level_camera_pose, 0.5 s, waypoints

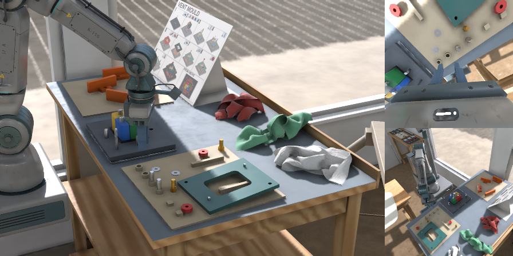R -128 711 1415, 0 100 1, -9 1 -100, 28. Base. Camera 1674, 0 43 90, 100 0 0
R468678604500600501491501400028 B500500500

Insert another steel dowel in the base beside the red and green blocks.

R473686595500600499491499400028
